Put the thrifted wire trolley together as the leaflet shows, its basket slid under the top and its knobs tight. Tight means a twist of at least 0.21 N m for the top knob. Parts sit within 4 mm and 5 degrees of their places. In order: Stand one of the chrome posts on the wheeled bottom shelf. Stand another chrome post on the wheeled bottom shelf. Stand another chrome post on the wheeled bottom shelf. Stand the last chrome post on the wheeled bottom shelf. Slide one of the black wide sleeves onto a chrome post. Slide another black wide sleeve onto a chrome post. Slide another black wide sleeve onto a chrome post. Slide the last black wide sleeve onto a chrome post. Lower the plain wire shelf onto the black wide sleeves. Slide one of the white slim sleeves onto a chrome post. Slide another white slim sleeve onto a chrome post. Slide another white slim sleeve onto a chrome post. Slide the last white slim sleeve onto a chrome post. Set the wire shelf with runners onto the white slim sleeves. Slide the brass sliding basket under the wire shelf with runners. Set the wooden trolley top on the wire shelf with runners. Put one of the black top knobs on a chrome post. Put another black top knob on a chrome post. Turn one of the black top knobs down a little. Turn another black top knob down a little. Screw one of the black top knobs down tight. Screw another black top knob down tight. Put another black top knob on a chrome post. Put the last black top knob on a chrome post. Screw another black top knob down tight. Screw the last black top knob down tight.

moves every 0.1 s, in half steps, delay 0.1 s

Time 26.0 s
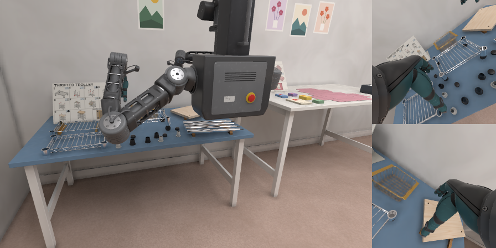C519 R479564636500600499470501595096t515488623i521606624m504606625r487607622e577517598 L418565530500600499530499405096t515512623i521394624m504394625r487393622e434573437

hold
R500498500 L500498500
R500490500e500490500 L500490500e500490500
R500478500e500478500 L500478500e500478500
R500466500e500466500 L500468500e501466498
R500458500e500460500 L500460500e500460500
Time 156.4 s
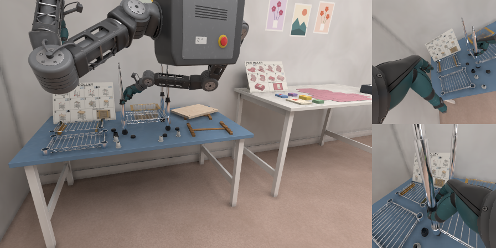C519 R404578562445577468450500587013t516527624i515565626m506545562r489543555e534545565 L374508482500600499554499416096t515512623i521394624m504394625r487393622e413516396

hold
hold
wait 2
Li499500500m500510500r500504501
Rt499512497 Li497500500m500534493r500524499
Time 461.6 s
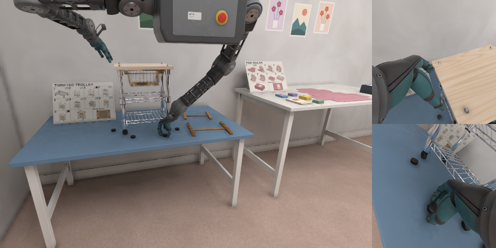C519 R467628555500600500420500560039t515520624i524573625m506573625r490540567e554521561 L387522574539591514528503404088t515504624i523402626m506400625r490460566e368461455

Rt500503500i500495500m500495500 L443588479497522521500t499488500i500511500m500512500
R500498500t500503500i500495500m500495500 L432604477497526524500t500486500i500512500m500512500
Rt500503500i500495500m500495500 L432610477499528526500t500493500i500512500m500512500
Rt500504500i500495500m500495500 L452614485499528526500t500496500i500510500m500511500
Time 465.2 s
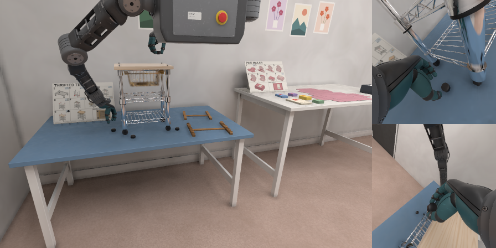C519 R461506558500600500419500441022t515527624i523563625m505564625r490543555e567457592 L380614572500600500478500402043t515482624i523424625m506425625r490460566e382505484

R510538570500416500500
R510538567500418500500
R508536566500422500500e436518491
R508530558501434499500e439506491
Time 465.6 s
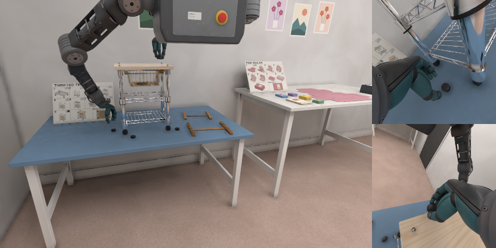C519 R463514572500600499462499407022t515527624i523563625m505564625r490543555e559468591 L380614572500600500478500402043t515482624i523424625m506425625r490460566e382505484

R507522543503450500500e453498493
R504514525503468500500
R502506513
hold
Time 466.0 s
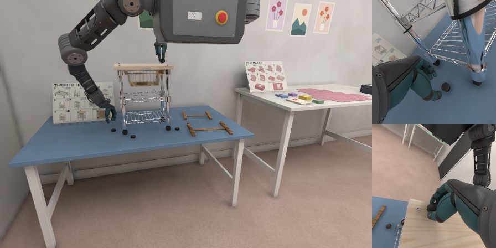C519 R464518579500600499492499400022t515527624i523563625m505564625r490543555e550469590 L380614572500600500478500402043t515482624i523424625m506425625r490460566e382505484

hold
hold
hold
R509502502
R519504506
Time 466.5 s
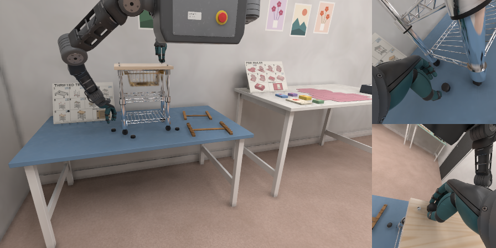C519 R464518580500600500493500400022t515527624i523563625m505564625r490543555e549469589 L380614572500600500478500402043t515482624i523424625m506425625r490460566e382505484

R533506511
R539508510
R532510507
R517510502
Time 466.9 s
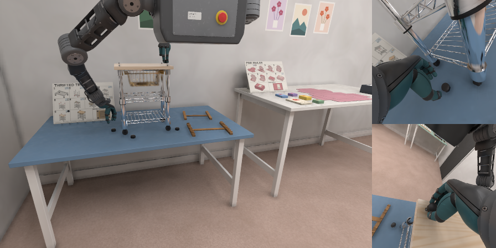C519 R470519582500600500492500400022t515527624i523563625m505564625r490543555e555470590 L381614572500600500478500402043t515482624i523424625m506425625r490460566e382505484

hold
hold
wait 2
R499504499
R499506499
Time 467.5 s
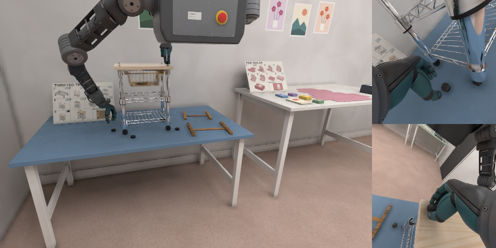C519 R471520582500600500493500400022t515527624i523563625m505564625r490543555e557471590 L380614572500600500478500402043t515482624i523424625m506425625r490460566e382505484

R498510496
R498510496
R498510496t500516495m501493497
R500508497
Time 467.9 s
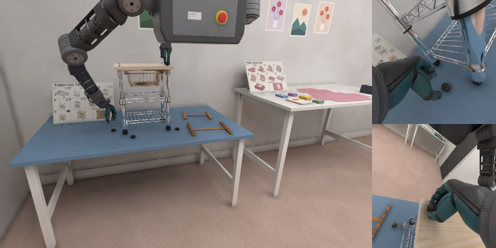C519 R471522581500600500492500400022t515526624i523563625m505563625r490543555e556471590 L380614572500600500478500402043t515482624i523424625m506425625r490460566e382505484

R500500500
hold
hold
hold
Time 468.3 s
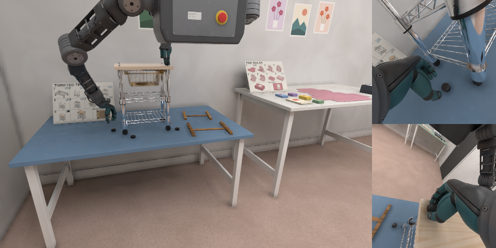C519 R471522581500600500492500400022t515526624i523563625m507563625r490543555e556472590 L380614572500600500478500402043t515482624i523424625m506425625r490460566e382505484

hold
hold
R501500499500522500500 L503512500
R503500500501550499500 L506526502
R504500501503582500500e581504502 L511546502
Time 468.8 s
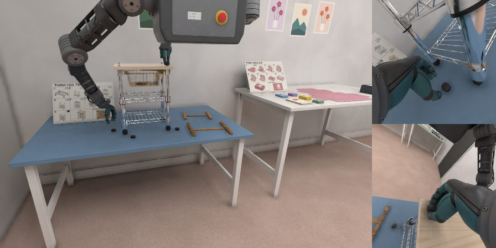C519 R471522581500600500483500401022t514526624i523563625m507564625r490543555e557472590 L380615572500600500478500402043t515482624i523424625m506425625r490460566e382505484

R503502500503604500500t503517496i499493498m499493498e596496500 L513556503
R501502501501612501500 L510554501
R500500500500610503500e586464496 L506544500
R500500500500600503500 L500530500
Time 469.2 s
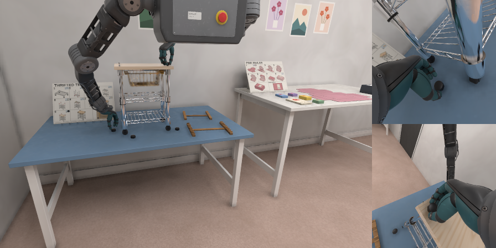C519 R471522581501600501424501435022t513526624i524563625m506564625r490543555e574471590 L383625573500600500478500402043t515482624i523424625m506425625r490460566e390513487

R501500499501590501500t505517496 L500518500
R501500499501584501500 L500510500
R501502499501582501500e522512493 L499506499
R501502499501584501500e511552491
